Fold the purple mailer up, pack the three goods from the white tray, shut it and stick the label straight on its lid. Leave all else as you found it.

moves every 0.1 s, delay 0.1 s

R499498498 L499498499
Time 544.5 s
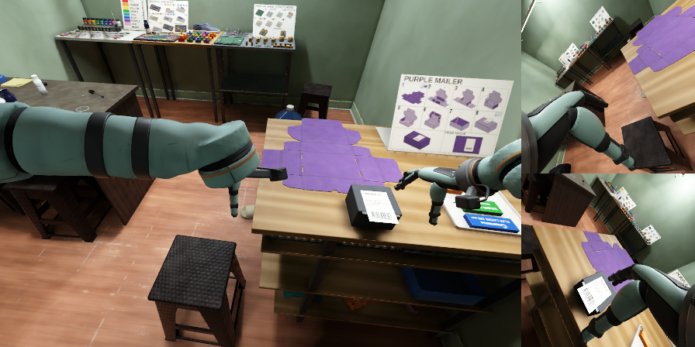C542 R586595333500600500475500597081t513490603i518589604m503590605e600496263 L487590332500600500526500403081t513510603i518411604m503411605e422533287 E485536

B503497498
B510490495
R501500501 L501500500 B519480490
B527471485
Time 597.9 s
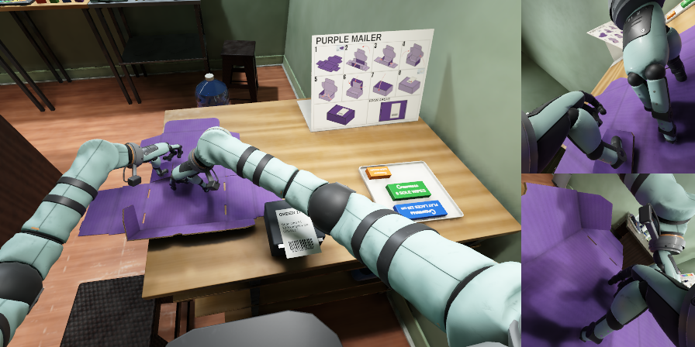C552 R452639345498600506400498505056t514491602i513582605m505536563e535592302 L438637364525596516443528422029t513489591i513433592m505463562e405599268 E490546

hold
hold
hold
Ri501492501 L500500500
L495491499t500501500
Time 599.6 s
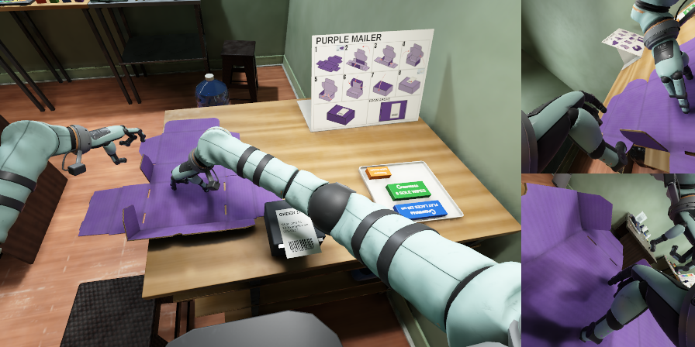C552 R452639345498600506400498505056t514491602i513582606m505536563e535592302 L418615359523595522443532424039t513496596i513425598m505463562e392592262 E490546

Ri501493501 L503493499t500501501
hold
Ri501494501
hold
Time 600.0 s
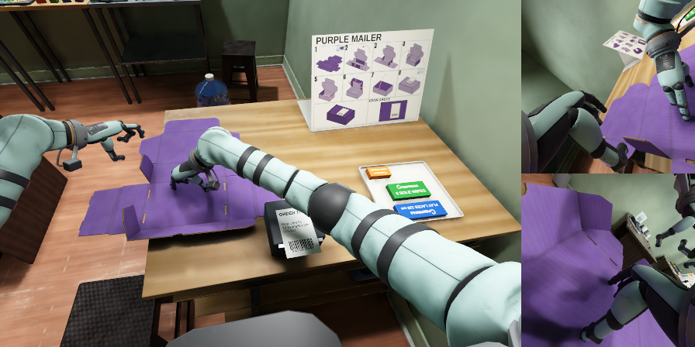C552 R452639345498600506400498505056t514491602i513582606m505536563e535592302 L419612358524595522443532424041t513497598i513424598m505463562e390591261 E490546

hold
Lt500501500i500499501m500500501
Lt500504503i501495504m499499513
Lt500509506i503490506m499486531
Lt501511505i505489505m498460540
Li504492502m499450530
Lt500504501m499463514
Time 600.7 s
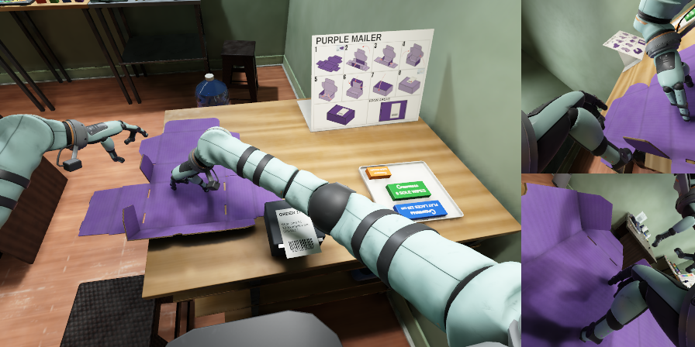C552 R452639345498600506400498505056t514491602i513582606m505536563e535592302 L419612358524595522443532424059t513505603i515414604m504453592e390591261 E490546

Lm500478502
Ri501494501 Lt499502500m500491500
hold
hold
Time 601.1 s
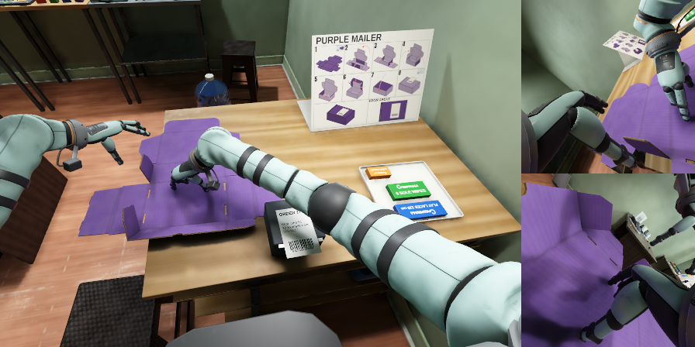C552 R452639345498600506400498505056t514491602i513582606m505536563e535592302 L419612358524595522443532424081t513510604i517411604m503412606e390591261 E490546

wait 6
Ri501493501
hold
hold
hold
hold
Ri501492502
hold
hold
hold
hold
Ri501493501
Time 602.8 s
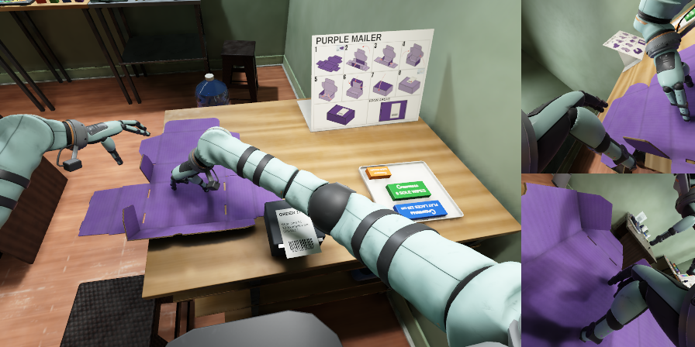C552 R452639345498600506400498505056t514491602i513582606m505536563e535592302 L419612358524595522443532424081t513511603i517411604m503411606e390591261 E490546

hold
Ri501494501
hold
hold
hold
hold
hold
Ri501494501
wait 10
Ri501493501
hold
hold
hold
hold
Ri501492502
hold
hold
hold
R502486499
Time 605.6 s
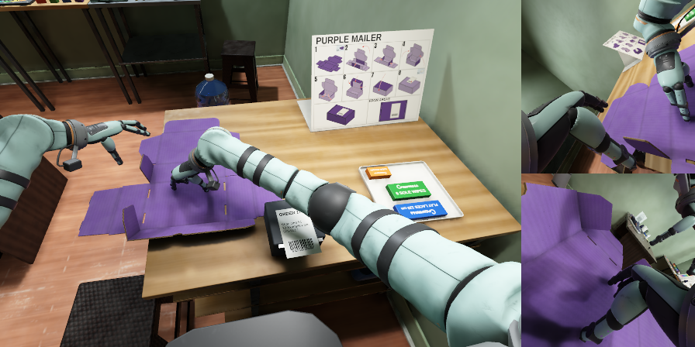C552 R452639345498600506400498505056t514491602i513582606m505536563e535592302 L419612358524595522443532424081t513511603i517411604m503411606e390591261 E490546

R503466498i501493501
R508457494500503501500t498499501i499505499 L501498499
R516460489500507502500t497500501i499505498
R525469483501514505500t497506499i499499492
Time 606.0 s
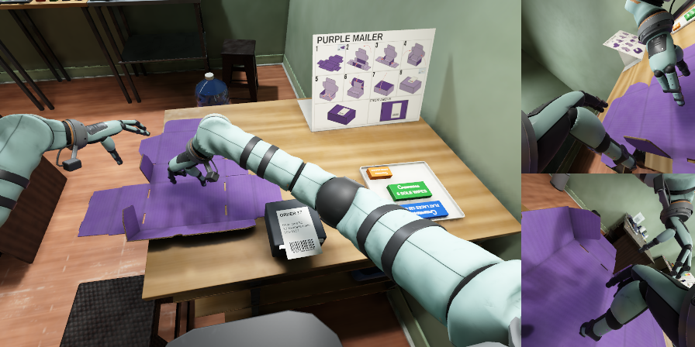C552 R454628343498600505400498507050t516494603i514576607m505536563e540590303 L419612358524595522443532424081t513511603i517411604m503411606e390590260 E490546

R532479478501521507500t498514492i499492487 L505498496500501501500
R536482475501525508500t499515487i500491486 L521499489498508505500
R537483473502525508500t499511488i500496492 L538501481496515508500
R536484474502525508500t499503494i500497496 L546505477495518510500
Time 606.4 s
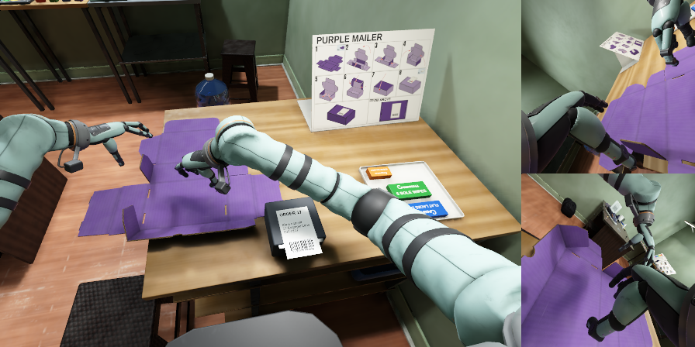C552 R466617335491599509407488535036t513505598i513570595m505536563e558598301 L423612356522596520438529427081t513511603i517411604m503411606e390590260 E490546

R535485475501525508500t500503497e520526471 L545511477494519510500
R532490474502525508500t500503499i500498499m500500499e513528466 L539523480494519510500
R530496474504525507500t500501499e510528462 L532534484494519510500
R528507471506524506500e511528455 L522540490495516508500
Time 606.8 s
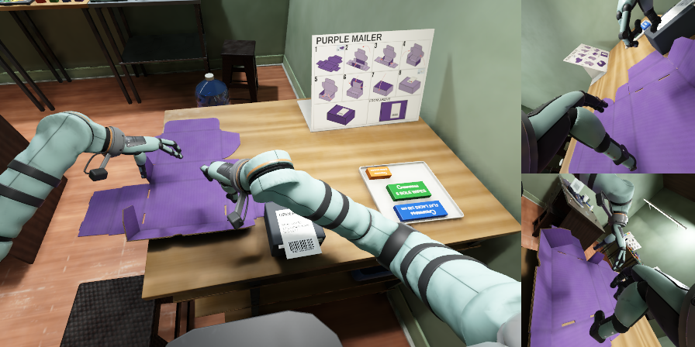C552 R480612324483597518429475566029t513511591i513568591m505536563e568610288 L441619346510599507417513446081t513511603i517411604m503411606e393590265 E490546

R526518468508523506500e515526448 L513539494496512506500
R521525472509521506500m500500501e516521450 L506531496498507504500
R515530479509518505500e515513459 L501523498
R508536490505510502500e515504478 L500516499
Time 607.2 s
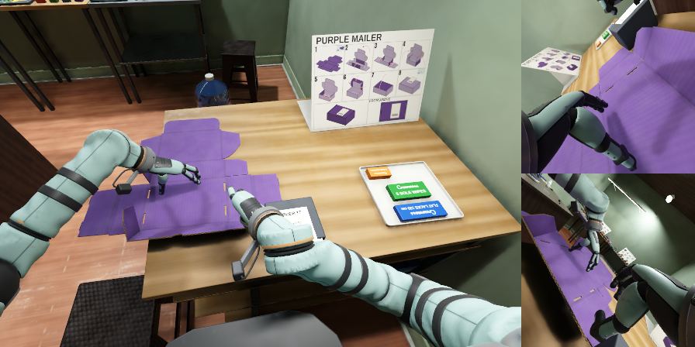C552 R491618312482592535458461582029t513511591i513567591m505536562e574621267 L447636343501600500407501462081t513511603i517411604m503411606e400594268 E490546

R502538502e514498496 L500509500
R500527514e507496508 L500508500
R499513520500500500500e501496513
R499504514e499497509
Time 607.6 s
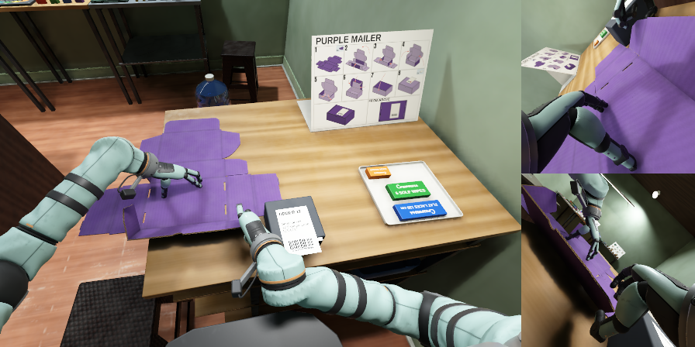C552 R493633314484590541466456583029t513511591i513567591m505536563e579621264 L447639344502600502407503462081t513511603i517411604m504411605e401596269 E490546

L500507499
R500498501 Lm499498501
Lt500498501
Lt500498501
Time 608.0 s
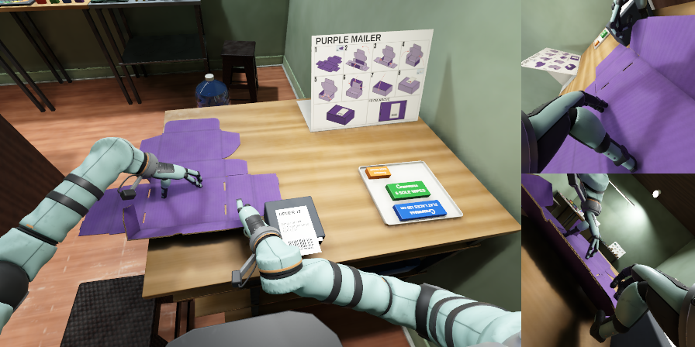C552 R492634317484590541466456583029t513511591i513567591m505536563e579620266 L447640344503600502407503462081t513512603i517411604m504411605e401597268 E490546

hold
hold
R501500501
Lt500497501m499497502
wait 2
